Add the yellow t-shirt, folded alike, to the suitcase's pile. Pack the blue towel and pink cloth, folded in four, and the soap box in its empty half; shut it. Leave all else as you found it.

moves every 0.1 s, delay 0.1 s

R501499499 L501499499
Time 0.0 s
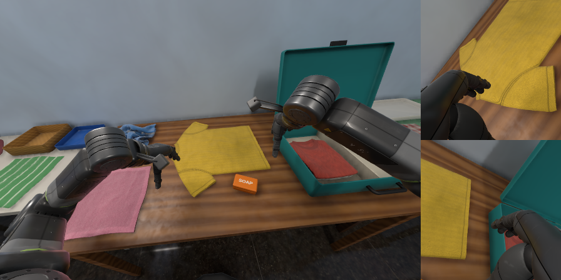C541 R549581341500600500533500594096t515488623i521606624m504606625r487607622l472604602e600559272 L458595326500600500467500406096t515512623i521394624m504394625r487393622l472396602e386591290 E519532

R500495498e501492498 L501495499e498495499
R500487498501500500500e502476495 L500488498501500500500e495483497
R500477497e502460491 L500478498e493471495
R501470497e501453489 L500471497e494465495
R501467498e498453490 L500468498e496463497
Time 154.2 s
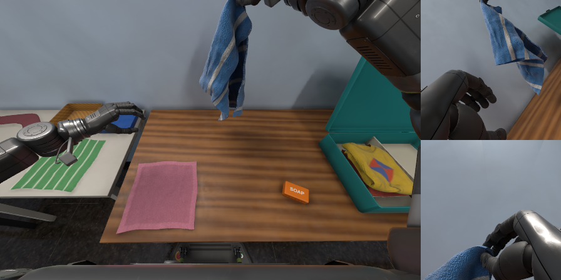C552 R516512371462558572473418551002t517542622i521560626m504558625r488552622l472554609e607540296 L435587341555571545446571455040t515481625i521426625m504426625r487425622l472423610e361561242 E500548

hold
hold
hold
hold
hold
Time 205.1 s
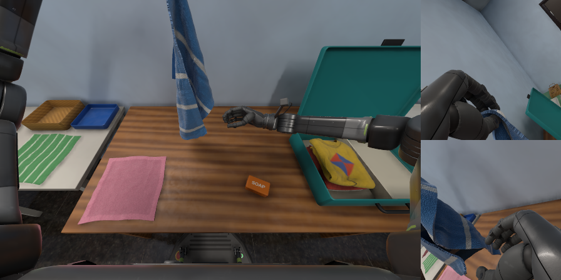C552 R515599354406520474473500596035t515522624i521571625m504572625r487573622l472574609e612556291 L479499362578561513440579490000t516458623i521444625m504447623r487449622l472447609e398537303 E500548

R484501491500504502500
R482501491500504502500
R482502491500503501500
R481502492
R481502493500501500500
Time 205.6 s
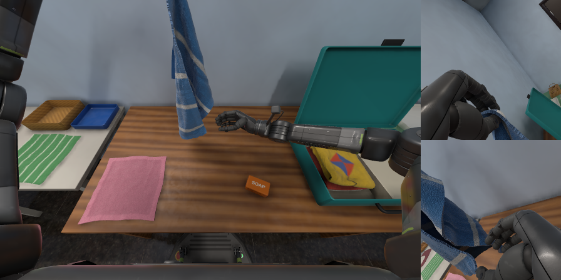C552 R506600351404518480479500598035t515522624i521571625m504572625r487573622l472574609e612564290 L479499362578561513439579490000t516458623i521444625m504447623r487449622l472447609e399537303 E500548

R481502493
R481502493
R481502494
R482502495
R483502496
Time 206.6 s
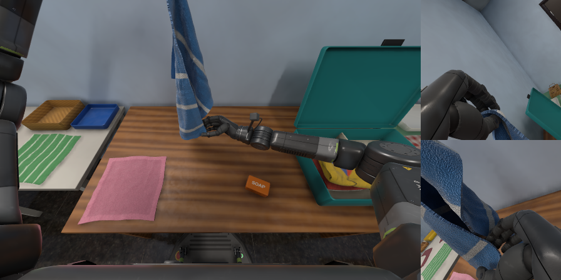C552 R491603347404518480480500598035t515522624i521571625m504572625r487573622l472574609e605577292 L479499362578561513440579490000t516458623i521444625m504447623r487449622l472447609e399537303 E500548

hold
hold
hold
hold
hold
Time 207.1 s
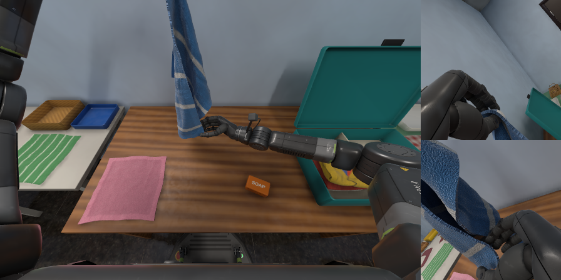C552 R490603347404518480480500598035t515522624i521571625m504572625r487573622l472574609e605577292 L479499362578561513440579490000t516458623i521444625m504447623r487449622l472447609e399537303 E500548

hold
hold
hold
hold
hold
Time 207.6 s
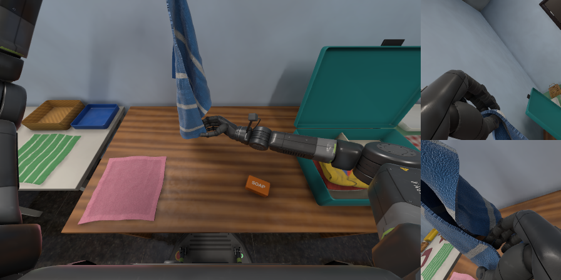C552 R490603347404518480480500598035t515522624i521571625m504572625r487573622l472574609e605577292 L479499362578561513440579490000t516458623i521444625m504447623r487449622l472447609e399537303 E500548

hold
hold
hold
hold
hold
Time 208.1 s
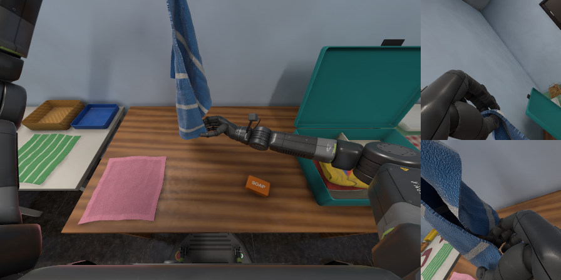C552 R490603347404518480480500598035t515522624i521571625m504572625r487573622l472574609e605577292 L479499362578561513440579490000t516458623i521444625m504447623r487449622l472447609e399537303 E500548

hold
hold
hold
hold
Ri500501500r500497500l501497500
Rt500505499i500498500m500499500r500494500l501494500
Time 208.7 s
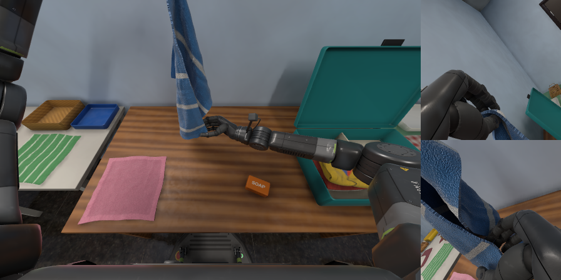C552 R490603347404518480480500598035t515522624i521572625m504572625r487572622l472574609e605577292 L479499362578561513440579490000t516458623i521444625m504447623r487449622l472447609e399537303 E500548

Rt500502500m500498500r500498500l500499500
Rt500505500r500497500l500497500
Rt500498500i500501500r500499500l500499500
R500499500t500499500i500500501r500498500l500498500
Rt500505499i500496500m500498500r500497500l500497500
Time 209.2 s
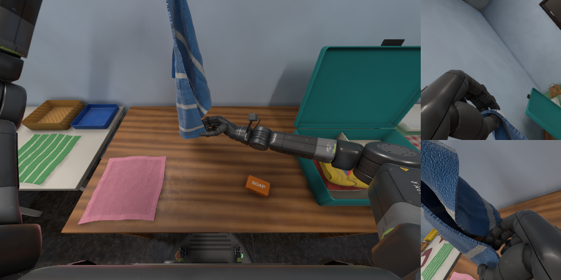C552 R490603347404518480480500598031t515524624i521570625m504570625r487567622l472569609e605577292 L479499362578561513440579490000t516458623i521444625m504447623r487449622l472447609e399537303 E500548

Rt500502500i500497500m500497500r500501500l500501500
Rt500503500i500497499m500499500r500497500l500497500
Rt500498501i500501500m500499500r500499500l500499500
Rt500501500i500498500m500497500r500499500l500499500
Rt500503500m500499500r500498500l500497500
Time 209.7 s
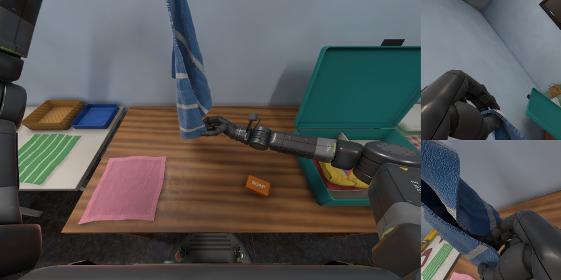C552 R490603348404518480480500598024t515527624i521566625m504566625r487565622l472567609e605577292 L479499362578561513440579490000t516458623i521444625m504447623r487449622l472447609e399537303 E500548

Rt500500501i500500501r500499500l500499500
Rt500502500i500499500m500499500r500498500l500498500
Rt500501500m500499500
Rt500502499i500498499
Rt500506498i500496499r500497500l500498500
R500499500t500503500i500497500m500497500r500499500l500499500
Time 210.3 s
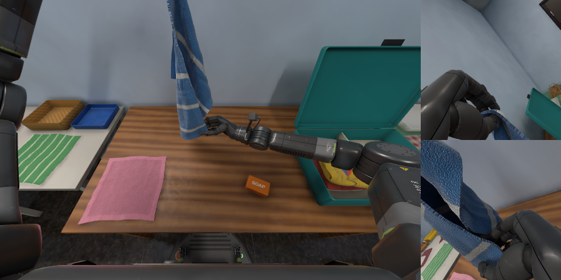C552 R490603348404518480480500598018t515531624i521564625m504566625r487562622l472564609e605577292 L479499362578561513440579490000t516458623i521444625m504447623r487449622l472447609e399537303 E500548

Rt500501500i500501500m500499500r500498500l500498500
Rt501506499i500498499m500498499r500501500l501500500
Rt500500501i500498500m500497500
Rt500502500i500499500m500499500r500498500l500498500
Rt499497501i500503501r500499500l500499500
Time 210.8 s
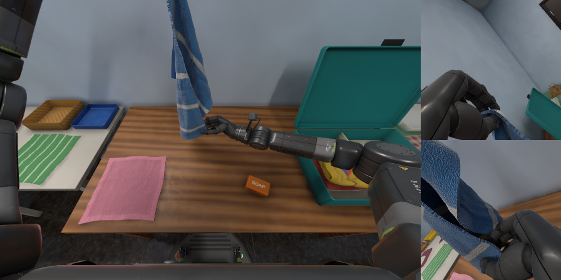C552 R490603348404518480480500598012t515535624i521561625m504562625r487560622l472562609e605577293 L479499362578561513440579490000t516458623i521444625m504447623r487449622l472447609e399537303 E500548

Rt500501500i500501500m499500500r500498500l500499500
Rt500505499i500498500m500498500r500497500l500498500
Rt500501500i500498500m500497500r500499500l500499500
Ri500497500m500497500
Rt500503500i500499500m500499500r500499500l500498500
Rt500498500i500501500r500499500l500499500
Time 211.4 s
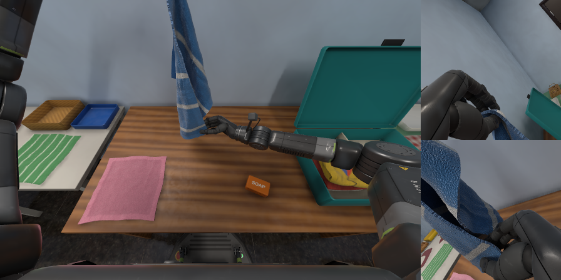C552 R490603348404518480480500598007t515537624i521560625m504560625r487558622l472559609e605577293 L479499362578561513440579490000t516458623i521444625m504447623r487449622l472447609e399537303 E500548

Rt500501500i500497500m500497500l500499500
Rt500503499i500498500m500499500r500497500l500498500
Rt500499500i500501500r500499500l500499500
Rt500499500i500501500r500499500
Rt500504499i500497499m500498499r500497500l500497500
Rt501511497i500493498m500496499
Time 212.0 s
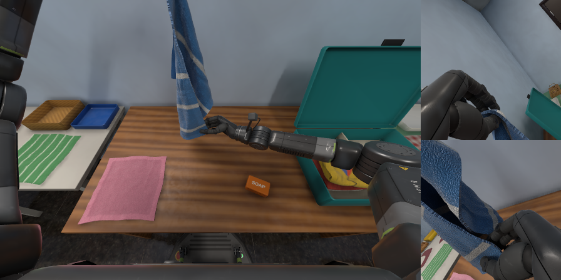C552 R490603348404518480480500598007t515537624i521559625m504558625r487556622l472558609e605577293 L479499362578561513440579490000t516458623i521444625m504447623r487449622l472447609e399537303 E500548

Rt501513496i500492498
hold
R500499500t501510496m500497499
Rt501511496i499493498r500499500l500499500
hold
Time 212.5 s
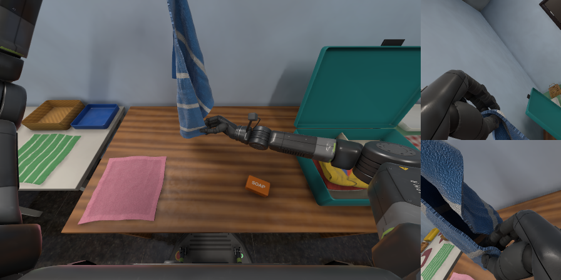C552 R490603348404518480480500598000t515542623i522557625m504555624r487553622l472555609e605576293 L479499362578561513440579490000t516458623i521444625m504447623r487449622l472447609e399537303 E500548

Rm501497499
Rr500499500l500499500
hold
hold
hold
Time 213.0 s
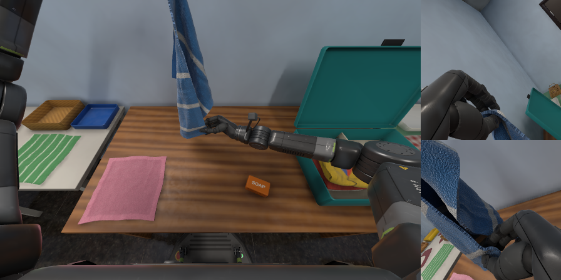C552 R490603348404518480480500598000t515542623i521556625m504555625r487552622l472553609e605576293 L479499362578561513440579490000t516458623i521444625m504447623r487449622l472447609e399537303 E500548

hold
R503497500 L499499499500499500500
R507494500501501499500 L498499499499498500500
R510492501502501498500 L497499499
R511492502502501497500 L497498499499498501500
R511492502502501497500 L497498499499497501500
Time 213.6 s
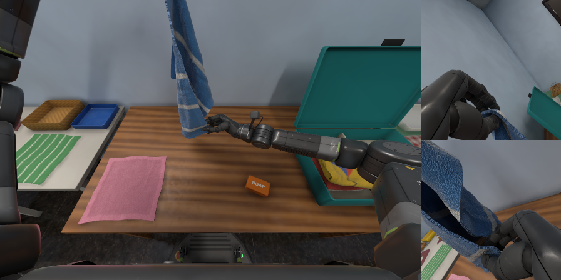C552 R494601349404520482481499598000t515542623i521556625m504555625r487552622l472553609e607574292 L478499363577562514440579488000t516458623i521444625m504447623r487449622l472447609e398537302 E500548

R512491502503501497500 L496499500499496500500
R513491502503501497500 L496500500499496500500
R514489503503502496500 L495501500499496500500
R515489503503502496500 L495500500499496500500
R516488504503502496500 L495501500499496500500
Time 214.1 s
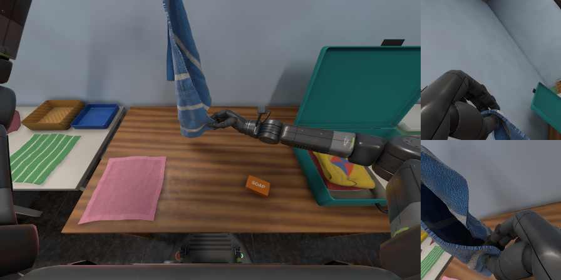C552 R500597351405527485484495599000t515542623i521556625m504555625r487552622l472553609e611568290 L476500363576562518440578482000t516458623i521444625m504447623r487449622l472447609e395537300 E500548

R516489504503501496500 L495501500499496501500
R516488504503501496500 L495501500499495501500
R517488504503502495500 L495502501498495500500
R518487505504502495500 L494503501498495500500
R518487505504502495500 L494503501498495500500
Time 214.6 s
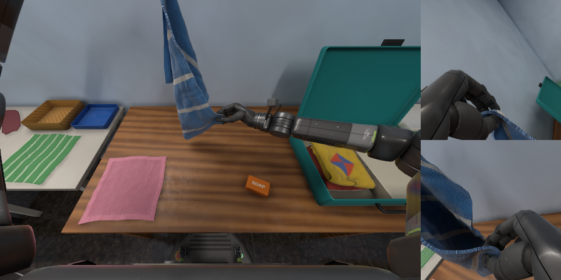C552 R509592354407535490486491599000t515542623i521556625m504555625r487552622l472553609e615558288 L473502365574563523442577475000t516458623i521444625m504447623r487449622l472447609e391537298 E500548

R518487505504502495500 L495503501498494501500
R518487505504502495500 L495504502498494500500
R518486506504502494500 L494505502498494500500
R519486506504502494500 L494506503498494500500
R519486506504502494500 L494505502498494501500
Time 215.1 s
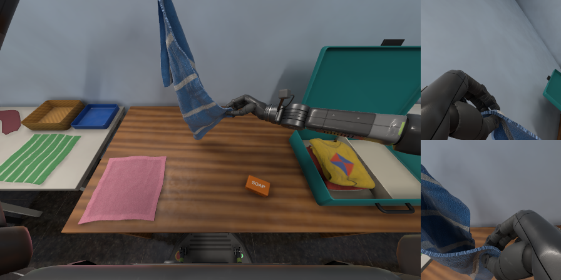C552 R517587357410543495488486598000t515542623i521557625m504555625r487552622l472553609e618547285 L470504366571565527444576467000t516458623i521444625m504446623r487449622l472447609e388537295 E500548

R518487506504503494500t501511496 L494505502498494501500
R518486507505503494500 L494506502498494501500
R518486507505503494500 L494507503498493500500
R518486508505502494500m500496499 L495507503498493500500
R518487507504502494500 L495508504498493500500
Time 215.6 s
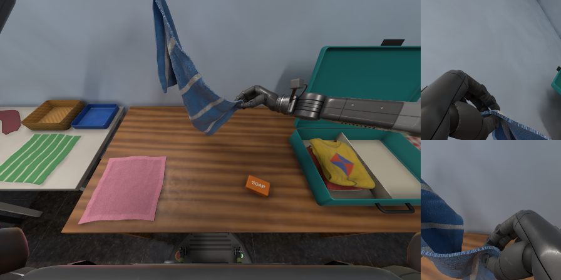C552 R526581361415552503491480598000t516542623i521557625m504555625r487552622l472553609e619538281 L467508369568566532447574458000t516458623i521444625m504446624r487449622l472447609e384537292 E500548

R517487507505502493500i499492497 L494508504498493501500
R517487508505503493500t501512496m500496498r500499500 L495509504498493501500
R516488508505503493500 L495508503498493501500
R515489508505503494500 L495509504498493500500
R515488508505503493500i500491497l500499500 L496508504498493500500
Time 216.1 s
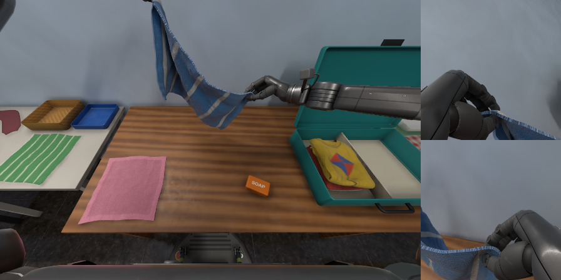C552 R535576365421560511493473596000t515542623i521557625m504555625r487551622l472553609e619530278 L465513371563568538452572450000t516458623i521444625m504446624r487449622l472447609e382537289 E500548

R515489508505503493500 L496509505498493500500
R514488508505502493500 L496509504498493501500
R513490509505502494500 L496511505497493501500
R513489509504503494500 L497512505497493501500
R513490508504503494500 L497514506498493501500
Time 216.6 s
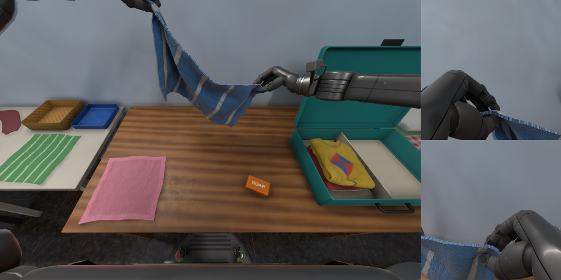C552 R542572370429568519494466594000t516542623i521557625m504555625r487551622l472552609e618524276 L463518375558571541458569441000t515458623i521444625m504446624r487449622l472447609e380535286 E500548

R513489508505503493500 L496514506498493500500e497497495
R512491508505503493500 L496514506498493500500e498496496
R511491509505503493500 L496515506498493501500e499495497
R511491509505502494500 L497515506498494501500
R511491509505502494500 L497517506498494501500
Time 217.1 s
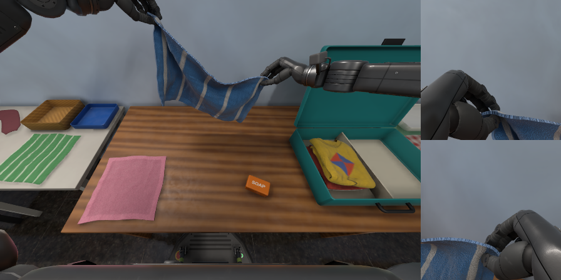C552 R548567375438573528494460591000t516542623i521557625m504555625r487551622l472552609e617519275 L461526378552573545464566434000t515458623i521444625m504446624r487449622l472447609e379534285 E500548

R510491509504502494500 L498517507498493500500
R509491508504503494500 L498517507498493500500
R509492508504503494500 L498517507498494500500
R509493508505503495500 L498517506498494501500
R508493508505502495500 L498518507498494501500
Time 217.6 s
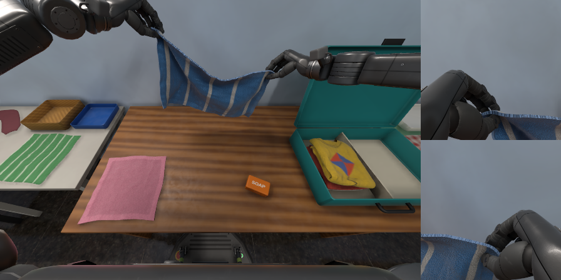C552 R554564381447577536493453588000t516543623i521557625m504555625r487551622l472552609e615517275 L460536382546575548472564428000t515458623i521444625m504446624r487449622l472447609e379534285 E500548

R508493507504502495500 L498517507498494500500
R507494507503502495500 L498518507498495500500
R507494507504502495500 L498517506498495500500e501502502
R506494507504502495500 L498517506498495501500
R506494507504502495500 L499515505499495501500
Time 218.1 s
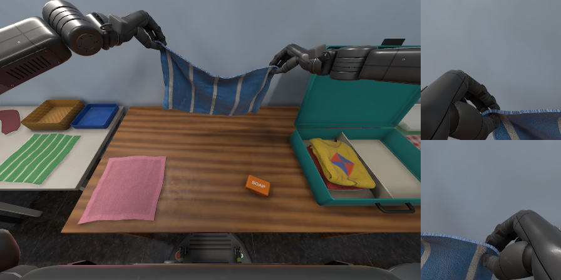C552 R557562384454578542492449586000t516543623i521557625m504555625r487551622l472552609e615516276 L459544386542576549478561424000t515458623i521444625m504446624r487449622l472447609e380536287 E500548

R505495506503502496500 L499516505499495501500
R504496506503502496500 L499515505499495500500
R504496506503502496500 L499514506499496500500
R504496505503501496500 L499513505499496500500
R503496505503501497500 L499512505499496500500
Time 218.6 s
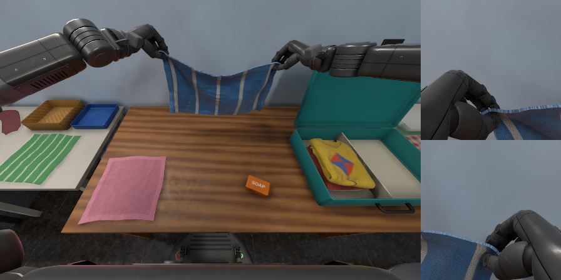C552 R560560388461579548490445583000t516543623i521557625m504555625r487551622l472552609e614516277 L458552390537578551484559421000t515458623i521444625m504446624r487449622l472447609e382540289 E500548

R503496504502501497500 L499512504499496500500
R503496504502502497500 L499511504499497500500
R502496504502502497500 L499510503499497500500
R501497504502501497500 L500509503499497500500
R501497503502501498500 L500508502
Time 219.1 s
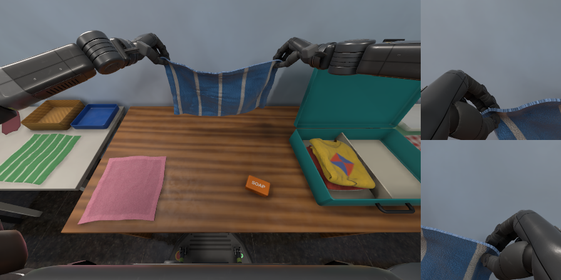C552 R561559391466579551490443582000t516543623i521557625m504555625r487551622l472552609e613516278 L458558392535579551487558420000t515458623i521444625m504446624r487449622l472447609e383543291 E500548

Rm500496498 L500505502
hold
hold
hold
hold
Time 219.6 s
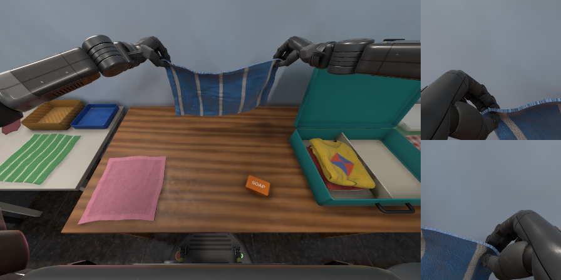C552 R561559391467579552490443581000t516543623i521557625m504555625r487551622l472552609e613517278 L458559392534579551488558419000t515458623i521444625m504446624r487449622l472447609e383544291 E500548

R500499499
hold
R499499499
hold
hold
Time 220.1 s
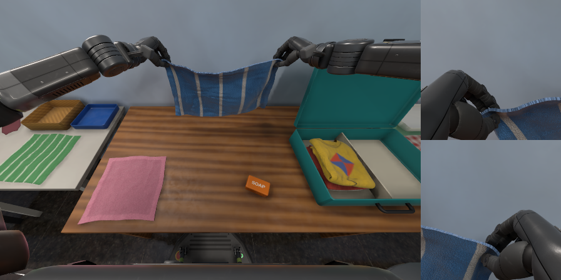C552 R561559391467579552490443581000t516543623i521557625m504555625r487551622l472552609e613517278 L458559392534579551488558419000t515458623i521444625m504446624r487449622l472447609e383544291 E500548

hold
hold
hold
hold
hold
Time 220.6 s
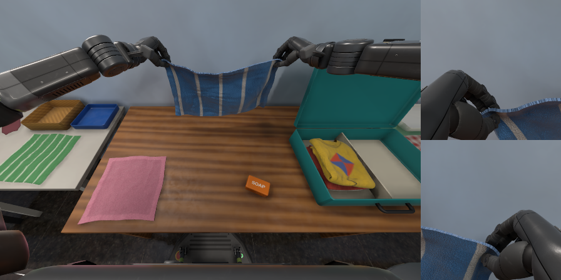C552 R561559391467579552490443581000t516543623i521557625m504555625r487551622l472552609e613517278 L458559392534579551488558419000t515458623i521444625m504446624r487449622l472447609e383544291 E500548

hold
hold
hold
R500499503 L499499502
R501500507 L499500507
R501502510 L499502510
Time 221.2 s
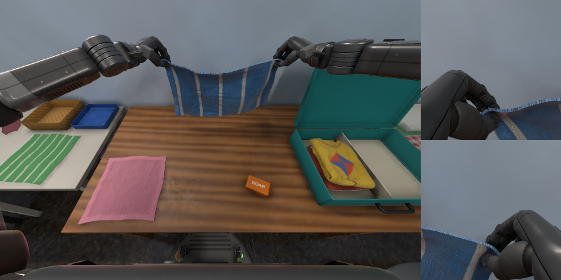C552 R561559392467579552490443581000t516543623i521557625m504555625r488551622l472552609e612517280 L457559393534579551488558419000t515458623i521444625m504446624r487449622l472447609e384544292 E500548

R501502511 L500503512
R500502512 L499503512
R500502512 L499502512e507496506
R501504513 L499503512e508496507
R501505513 L499504513e509498508
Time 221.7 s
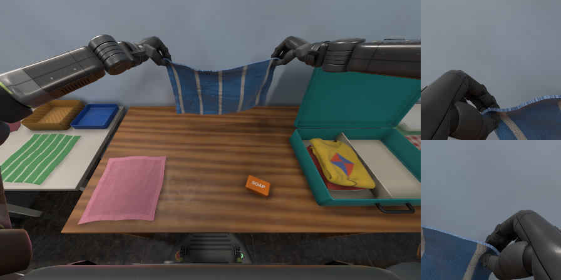C552 R562561399467579552490443581000t516543623i521557625m504555625r487551622l472552609e609519284 L457561400535579551488558419000t515458623i521444625m504446624r487449622l472447609e387543295 E500548

R501506513 L499506514500499501500e509502508
R501506514 L499507514
R501508513 L499509513
R500509513 L499509513
R501510512 L499510512
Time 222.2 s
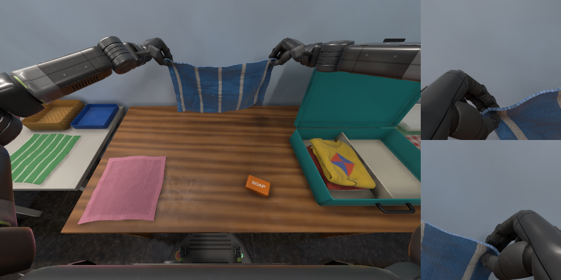C552 R562565406467579551490443581000t516543623i521557625m504555625r488551622l472552609e606523290 L457565407533579551488557419000t515458623i521444625m504446624r487449622l472447609e391544299 E500548

R501511512 L499511511
R501514511 L499514511
R500517511 L499517511
R501520510 L499520510
R500520508 L499520508
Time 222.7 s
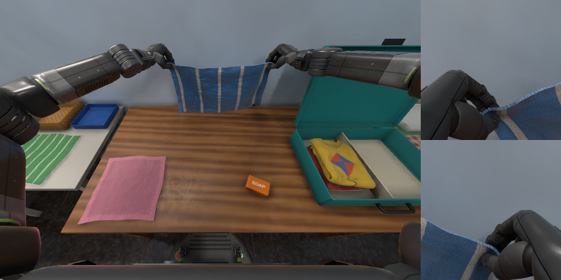C552 R562572411467579551490443581000t516543623i521557625m504555625r488551622l472552609e603531295 L457572412533579551488557419000t515458623i521444625m504446624r487449622l472447609e395548302 E500548

R500518503 L499519504
R500516498501500499500 L500516498
R500514491502500500500 L500515490501500499500
R500514485 L500514485502500499500
R500513480502500500500 L499513480
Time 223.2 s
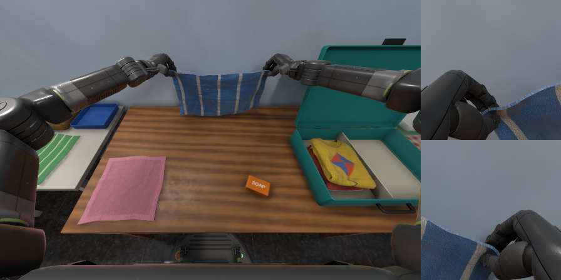C552 R563581411467579552490442581000t516543623i521557625m504555625r488551622l472552609e607540294 L457581412534579552488558419000t515458623i521444625m504446624r487449622l472447609e394556301 E500548

R500512476502500500500 L500512476502500500500
R500512474503500501500 L499512474503500500500
R500513472 L500513472
R500513473502500500500 L500513473502500499500
R499513475 L500513475
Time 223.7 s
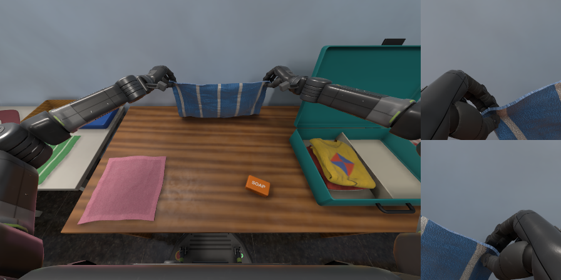C552 R563589399467576555490439578000t516543623i521557625m504555625r488551622l472552609e617552285 L456588400534576555489561422000t515458623i521444625m504446624r487449622l472447609e387567293 E500548

R499514476 L499515477
R499515477e510512486 L499515478e491510487
R500516477 L500516477500500501500
R500515478 L500516477
R500516477 L500516477
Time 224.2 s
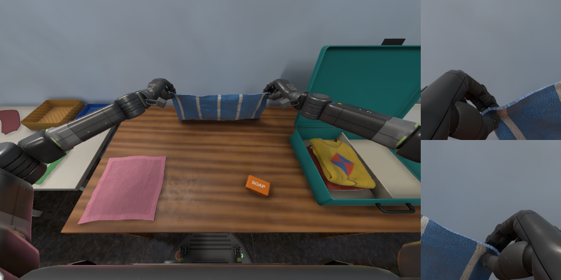C552 R562595389467576556490438578000t516543623i521557625m504555625r488551622l472552609e622559278 L456595390534576555489562422000t515458623i521444625m504446624r487449622l472447609e382573287 E500548

R499516477499500499500 L500516477499500500500
R499517477 L500516477
R499515478 L499516478499499501500
R500516478499500499500 L500517478
R500516478 L500516478499499501500
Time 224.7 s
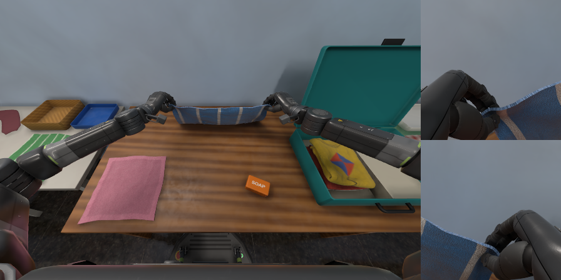C552 R562604378468577555490439579000t516543623i521557625m504555625r488551622l472552609e626565271 L456604379533577555488561421000t515458623i521444625m504446624r487449622l472447609e379579280 E500548

R500516478499501499500 L500516478
R499516478 L500515479499500501500
R499514480499501499500 L500515479499500501500
R499515481 L499514481499500501500e495503490
R499514481499500499500 L500515480499500501500e496503490
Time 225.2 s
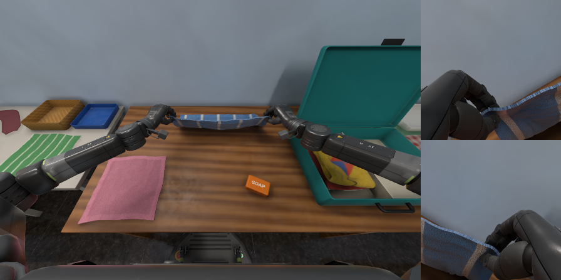C552 R562612369470578554490441580000t516543623i521557625m504555625r488551622l472552609e628568265 L456612369531578554488559420000t515458623i521444625m504446624r487449622l472447609e377583274 E500548

R500515480 L500515481499499501500
R500512482499500499500 L500513482498499501500
R500513482498500499500 L500513482
R500512483498501499500 L500512483498500501500
R499513483498501499500 L500512484498500501500
